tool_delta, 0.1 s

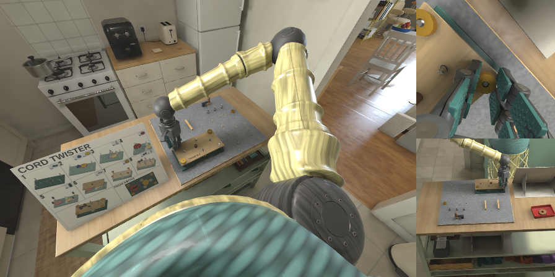R -169 602 470, 0 100 0, -86 0 51, 23. Base. Head -36 50. Camera 1593, 0 76 65, 100 0 0

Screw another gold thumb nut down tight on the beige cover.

R500501500500500550477 B500500500
